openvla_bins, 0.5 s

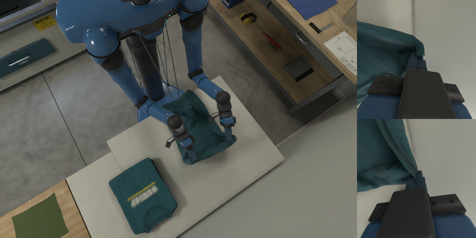R 83 206 1036, 45 86 23, 25 12 -96, 6. L 277 106 1065, 20 96 19, 11 17 -98, 4. Base. Camera 1243, 0 -30 -95

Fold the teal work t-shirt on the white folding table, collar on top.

128 128 128 128 128 128 0 128 128 128 128 128 128 0 132 128 128
